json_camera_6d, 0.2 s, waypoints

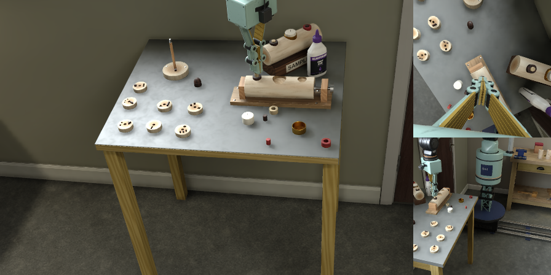R 147 -214 1735, 11 75 65, 74 -50 44, 0. Camera 1109, -12 -75 -65
{"arm": {"position": [0.147, -0.214, 1.735], "rotation": [-0.658, -0.436, 0.614, 0.745, -0.500, 0.442], "gripper": 0.000}}

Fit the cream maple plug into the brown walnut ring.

{"arm": {"position": [0.148, -0.206, 1.742], "rotation": [-0.658, -0.437, 0.614, 0.745, -0.500, 0.442], "gripper": 0.000}}
